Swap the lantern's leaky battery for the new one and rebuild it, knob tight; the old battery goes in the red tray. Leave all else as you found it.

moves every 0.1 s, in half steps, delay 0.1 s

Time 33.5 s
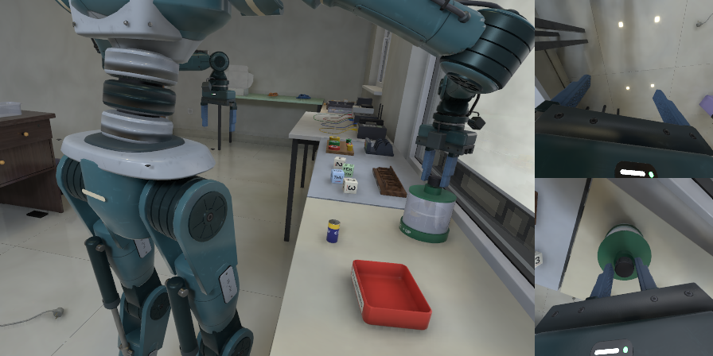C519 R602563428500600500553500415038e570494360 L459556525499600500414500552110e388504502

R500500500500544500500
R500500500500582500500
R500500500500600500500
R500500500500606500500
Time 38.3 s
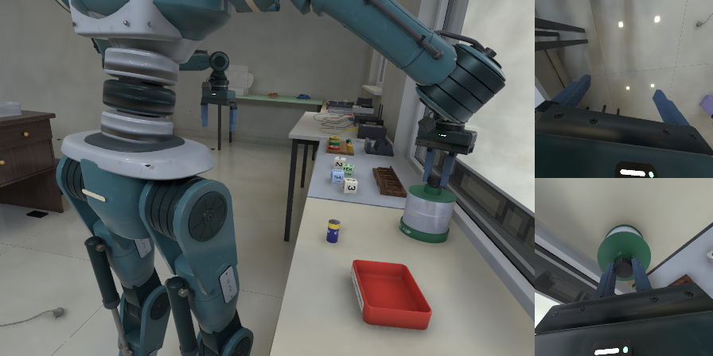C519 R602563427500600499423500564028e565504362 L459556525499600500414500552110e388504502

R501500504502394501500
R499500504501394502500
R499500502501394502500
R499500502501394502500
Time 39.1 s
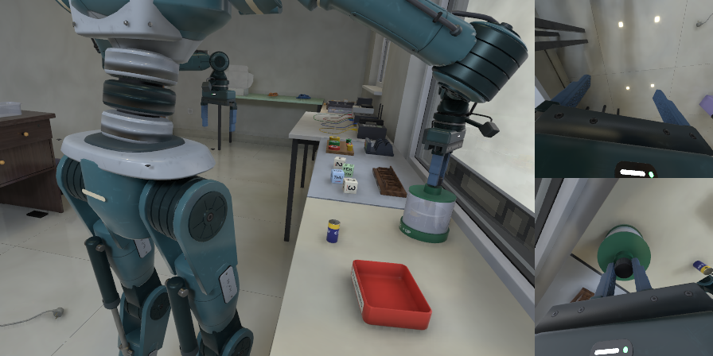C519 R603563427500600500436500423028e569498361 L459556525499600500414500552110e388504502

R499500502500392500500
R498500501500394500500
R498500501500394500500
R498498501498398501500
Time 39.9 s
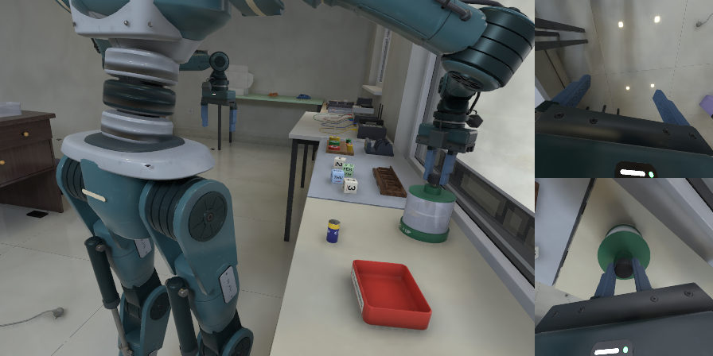C519 R602562427500600500562500421028e571493360 L459556525499600500414499552110e388504502

hold
hold
R496478501
R488456501501502502500
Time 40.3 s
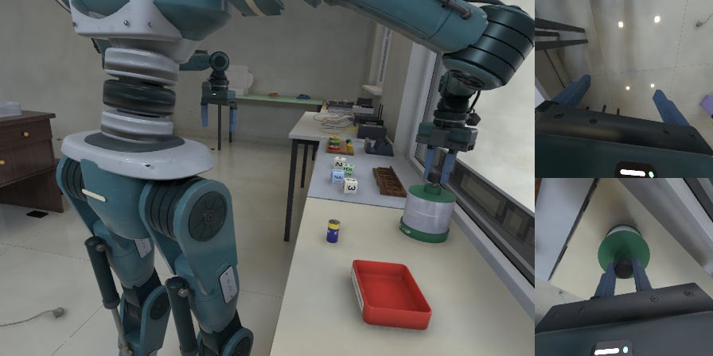C519 R602561427501600500565499424028e571493360 L459556525499600500414500552110e388504502

R466450503500506500500
R439464506500512500500
R417494508500516500500
R405522509501518502500
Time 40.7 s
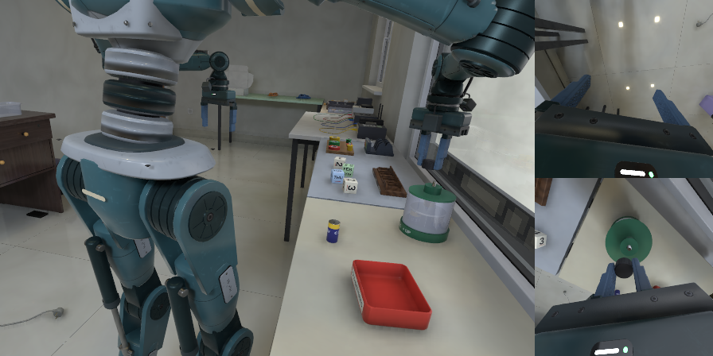C519 R595553428501600500561500421028e571489357 L459556525499600500414500552110e388504502

R399540510501520502500
R399544510500520500500
R401544508498518501500
R403544509500518500500
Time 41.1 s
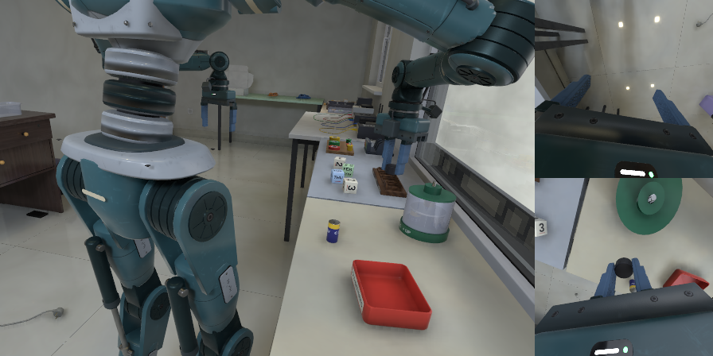C519 R574559430501600500549500413028e569493355 L459556525499600500414500552110e388504502

R407552508500518500500
R413562509501516502500
R429578506501514502500
R448590506500510500500
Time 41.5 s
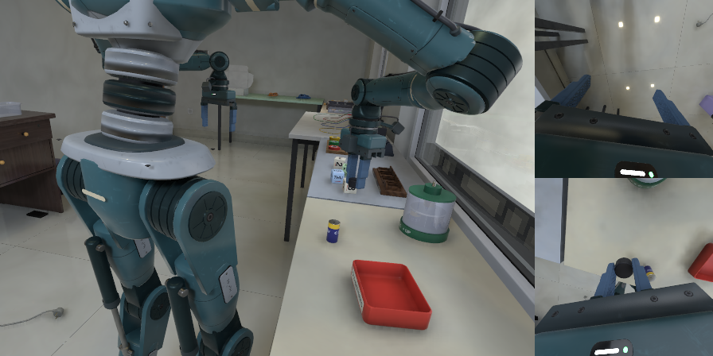C519 R554570432500600500538500408028e565503358 L459556525499600500414500552110e388504502

R469594502500506500500
R485588500
R496566499
R500540500499500498500
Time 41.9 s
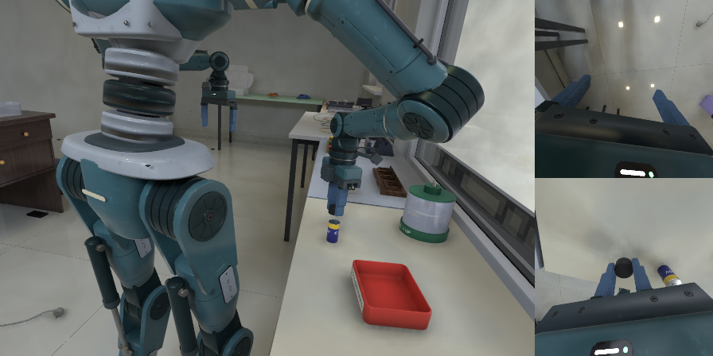C519 R546590432499600500533500406028e558513361 L459556525499600500414500552110e388504502

R500518500
hold
hold
R500504500500500500511
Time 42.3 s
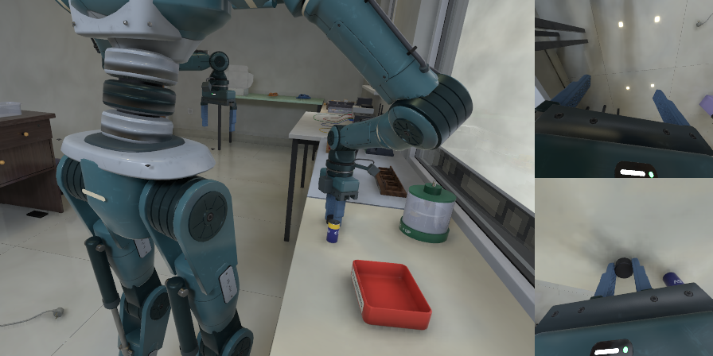C519 R546595432500600500533500406028e557515362 L459556525500600500414500552110e388504502

hold
hold
R501500502
hold
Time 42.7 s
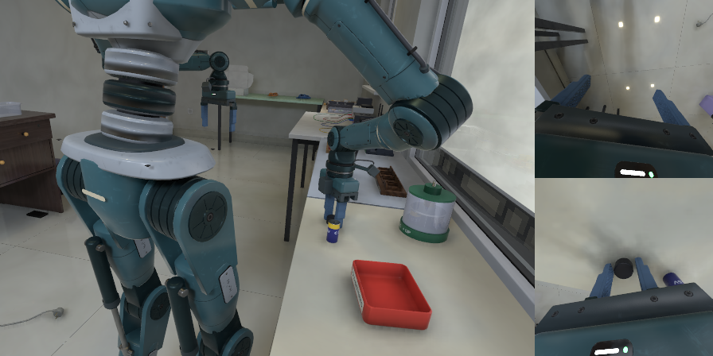C519 R546595432500600500533500406039e557515362 L459556525499600500414500552110e388504502

hold
R501478502
R501454502
R502428499
R502412499500502500500
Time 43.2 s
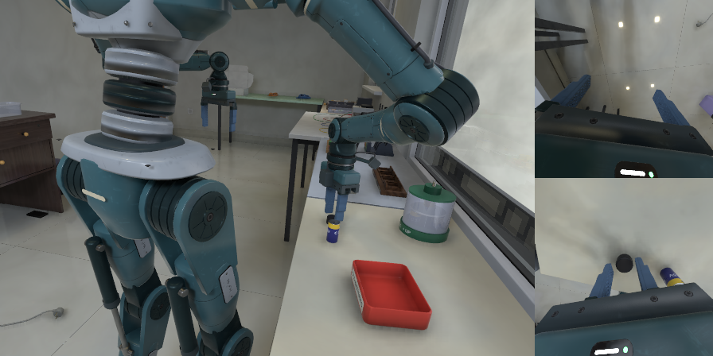C519 R546589432501600500533500406039e558513361 L459556525499600500414500552110e388504502

R512404499500510500500
R524408498501520502517
R547424496498536501500
R564444493498550501500
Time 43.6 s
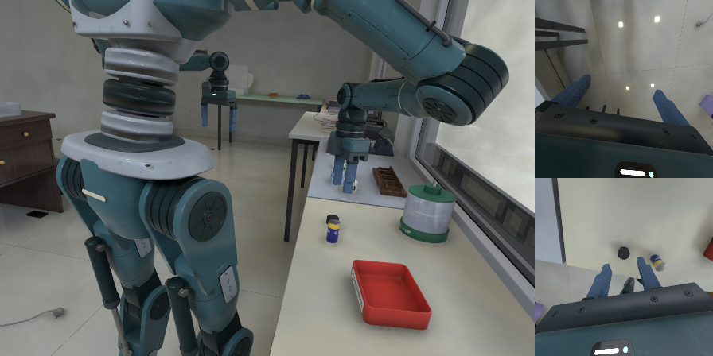C519 R550569432500600501523500403050e564505359 L459556525499600500414500552110e388504502

R581464493500564500500
R591480492500572500500
R595488491500576500500
R597490491500578500500
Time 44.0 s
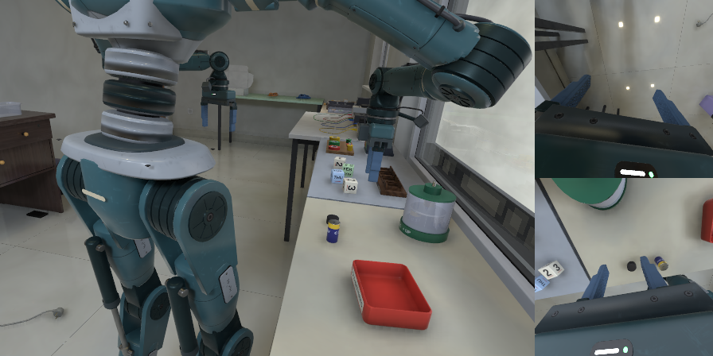C519 R568562431500600500474500403056e566499356 L459556525500600500414500552110e388504502

R597492491500578500500
R597492491499576498500
R594492489499574498500
R589492491500570500500
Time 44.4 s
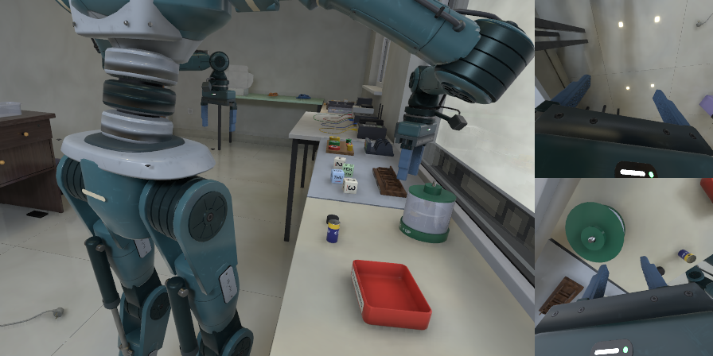C519 R591560428500600500421500438056e567498357 L459556525499600500414500552110e388504502

R569494494500556500500
R547496496499538498500
R524496498499520498500
R508498500
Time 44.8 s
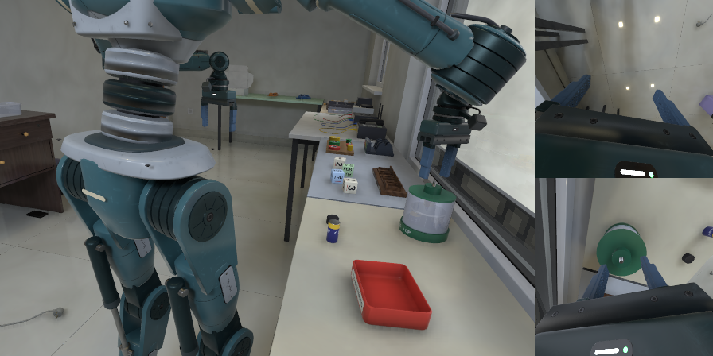C519 R602559427500600500406500465056e568499361 L459556525499600500414500552110e388504502

hold
hold
hold
R500520500
R500538500
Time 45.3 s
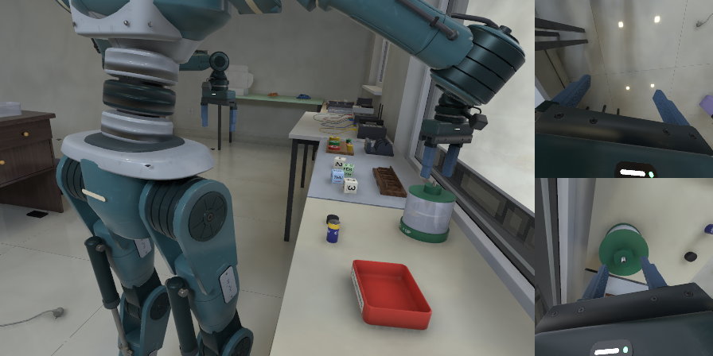C519 R602559428500600500406500465056e568499361 L459556525499600500414500552110e388504502

R499546498500498500500
R502540499
R500524500
hold
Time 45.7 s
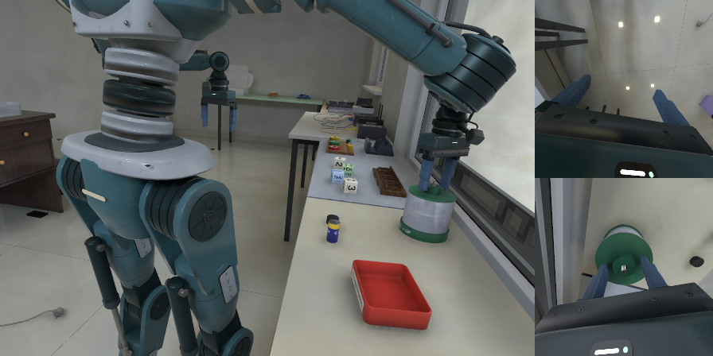C519 R602567427500600500406500465056e567502362 L459556525499600500414500552110e388504502

R500500500
R500500500500500500476
hold
hold
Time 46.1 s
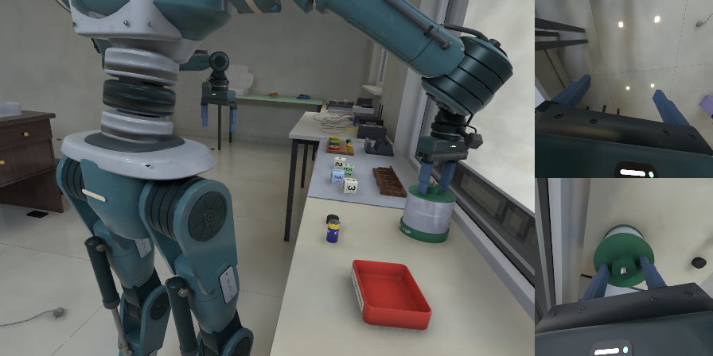C519 R602568427500600500406500465050e566502362 L459556525499600500414500552110e388504502

hold
hold
hold
R500500500500500500494
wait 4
R500478500
R500452500
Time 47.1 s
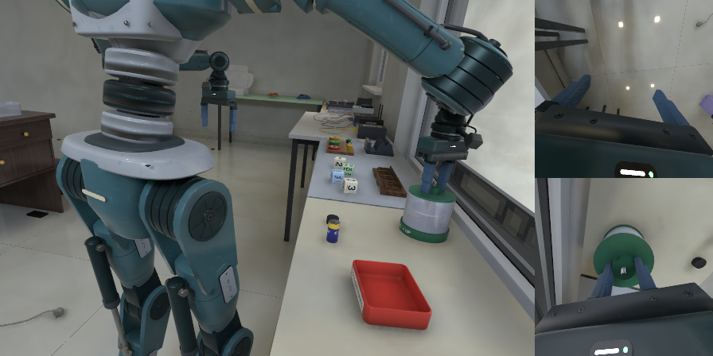C519 R602568427500600500406500465037e567502362 L459556525499600500414500552110e388504502

R500422500
R499404502
R491394506
R478400512
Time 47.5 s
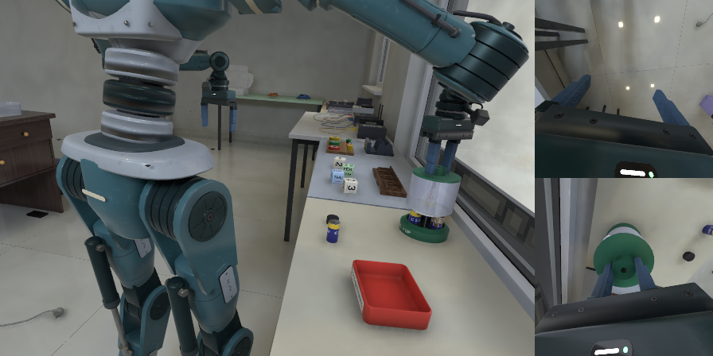C519 R602551428500600500406500465037e570495360 L459556525499600500414499552110e388504502

R455418526
R432442541
R418468549500500500500
R412492552e501514535
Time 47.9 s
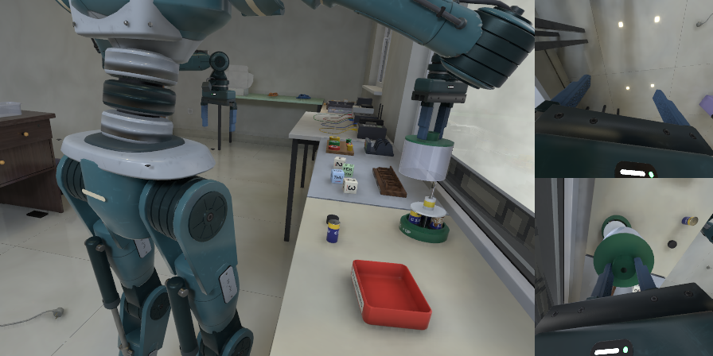C519 R593536433500600500406500465037e571494362 L459556525499600500414499552110e388504502

R414518552e495522536
R421540546e489532536
R441568534
R462588522
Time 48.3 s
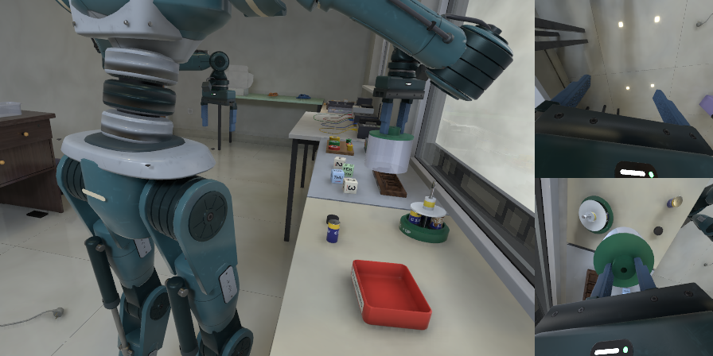C519 R575539443500600500406500465037e570499370 L459556525499600500414499552110e388504502

R482600511
R494602502
R499598498
R500586500
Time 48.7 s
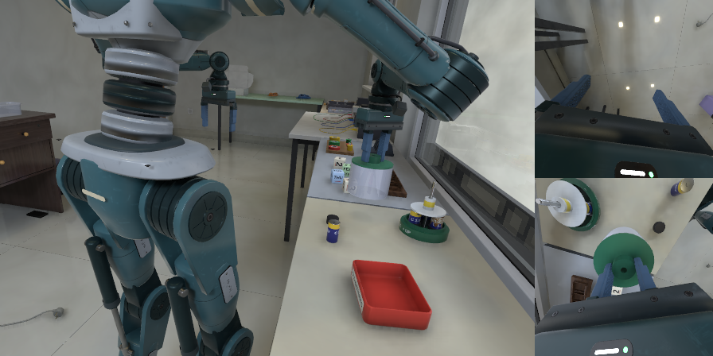C519 R570562446500600500406500465037e564508371 L459556525499600500414500552110e388504502

R500562500
R500538500
R500518500
R500504500
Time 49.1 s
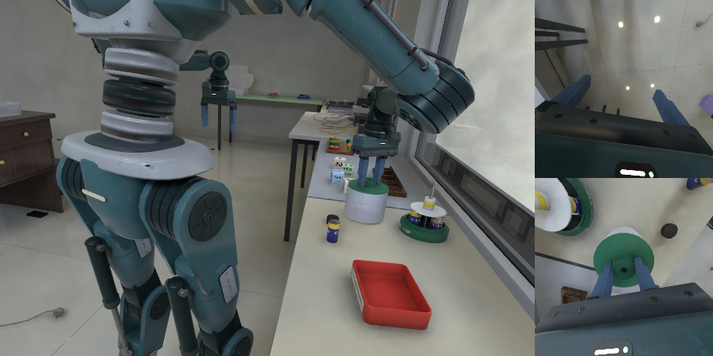C519 R570573446500600500406500465037e562511372 L459556525499600500414500552110e388504502

hold
hold
R499502498500500500511
hold
hold
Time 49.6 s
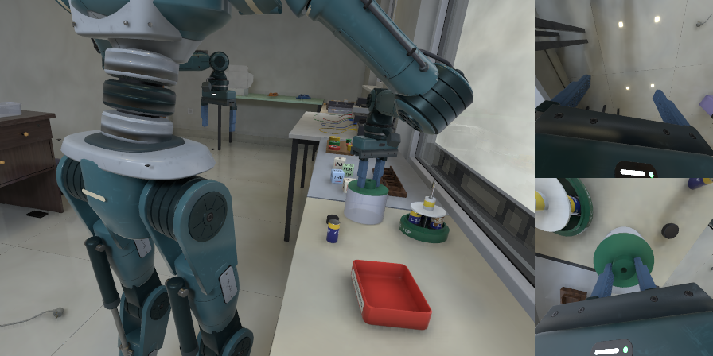C519 R570574446500600500406500465041e562511372 L459556525499600500414500552110e388504502

hold
hold
hold
R502480499
R502454499
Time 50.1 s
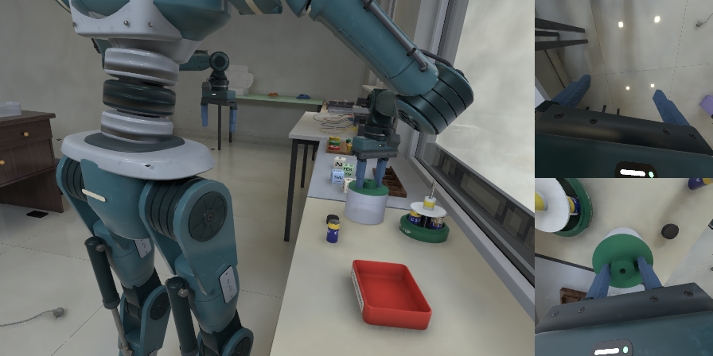C519 R570574446500600500406500465048e562511371 L459556525499600500414500552110e388504502

R511428495
R526416487500500500494
R549426473
R566446462
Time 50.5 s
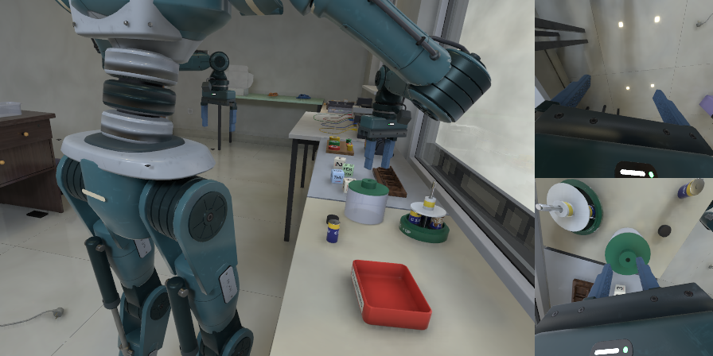C519 R574558444500600501406501465042e565506369 L459556525499600500414500552110e388504502

R581470454
R586490450
R586506448
R582516451
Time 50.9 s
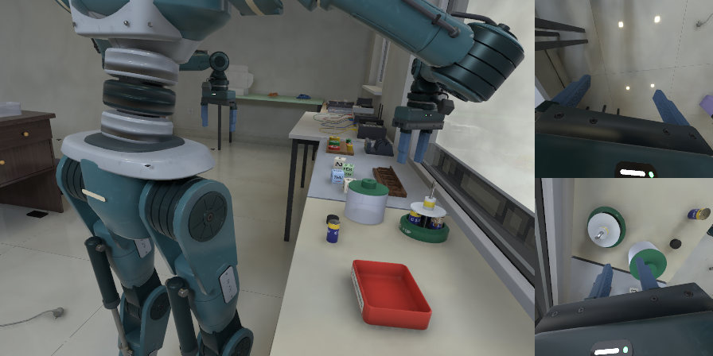C519 R591553434500600500406500465042e569498363 L459556525500600500414500552110e388504502

R561526465
R534530481
R513522493
hold
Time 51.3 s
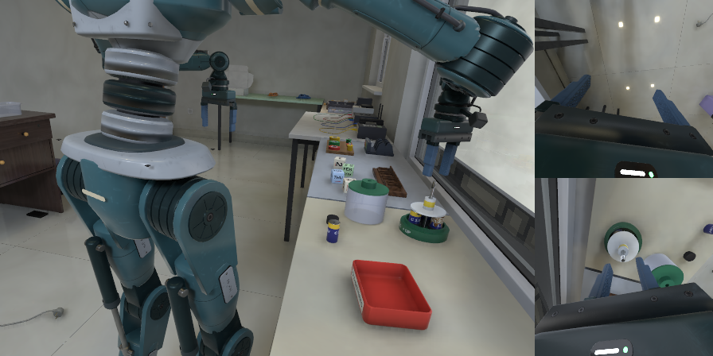C519 R602558428500600500406500465042e569496360 L459556525499600500414500552110e388504502

hold
R500500500
R500504500
R500522500
R499544498
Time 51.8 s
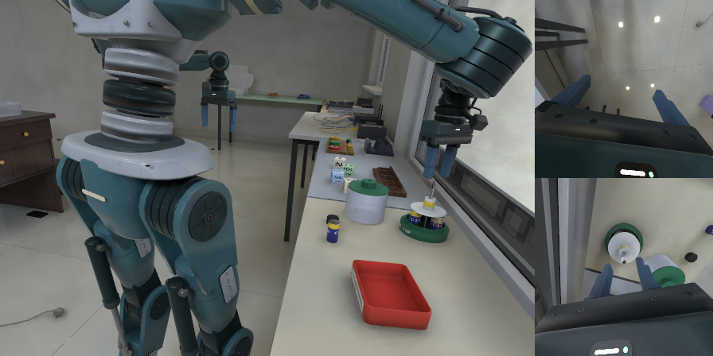C519 R602559428500600500406500465042e569497360 L459556525499600500414500552110e388504502

R499562498
R500566500
R500560500
R502548499
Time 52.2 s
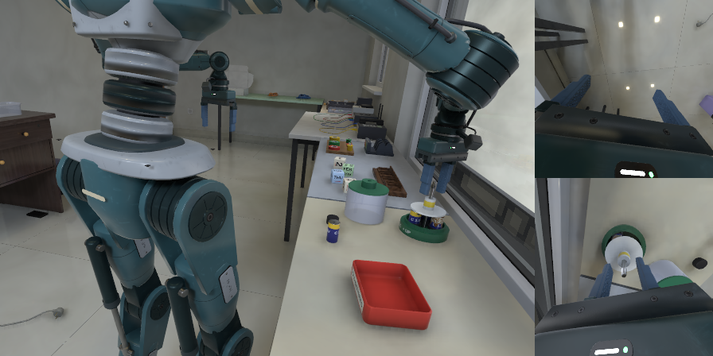C519 R602571427500600500406500465042e567501362 L459556525499600500414500552110e388504502

R500528500
hold
hold
R500498500500500500477
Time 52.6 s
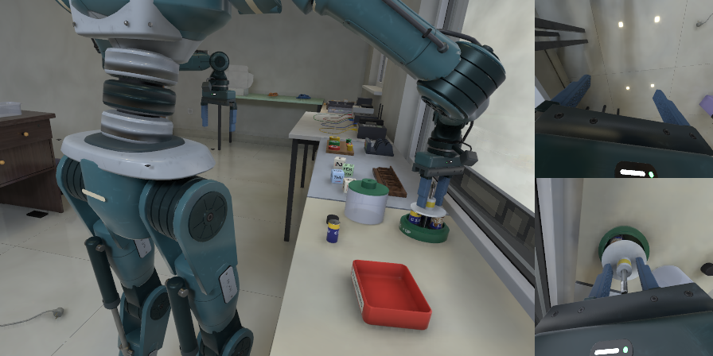C519 R602577427500600500406500465042e566504364 L459556525499600500414500552110e388504502

hold
R500500500
hold
hold
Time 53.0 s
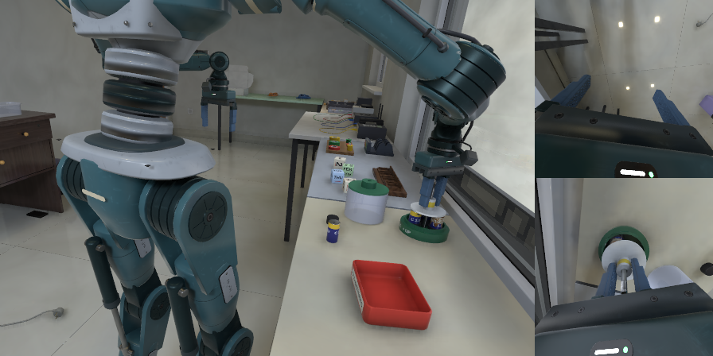C519 R602577427500600500406500465022e566504364 L459556525499600500414500552110e388504502

hold
R500500500500500500495
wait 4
R500476500
R500446500
R500414500
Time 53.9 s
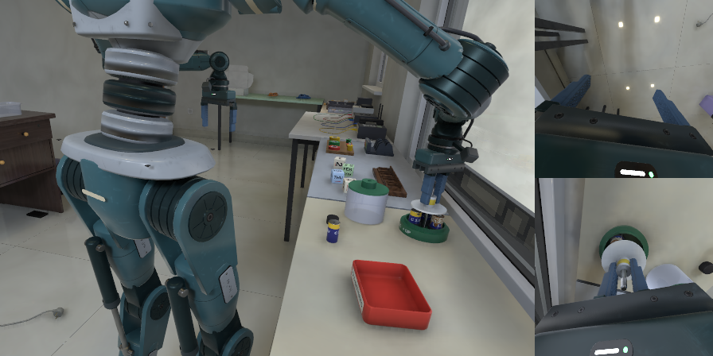C519 R602574427500600500406500465022e566503364 L459556525499600500414500552110e388504502

R500398500
R498396501
R491410496
R467444484
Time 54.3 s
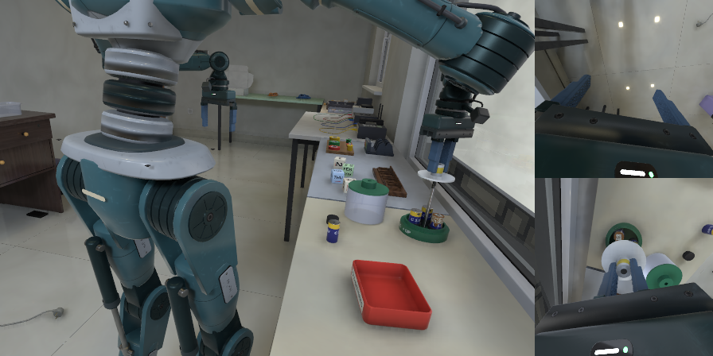C519 R602553427500600500406501465022e569495360 L459556525499600500414500552110e388504502

R438474471
R415494461
R403498455
R399502454
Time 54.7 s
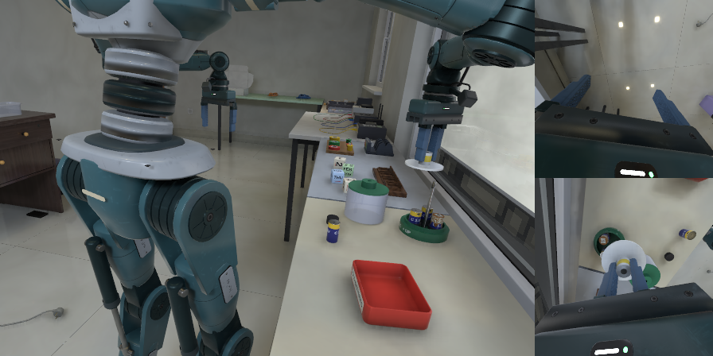C519 R588548421501600500406501465022e570487350 L459556525499600500414500552110e388504502

R406504457
R432524469
R462548483
R486580493
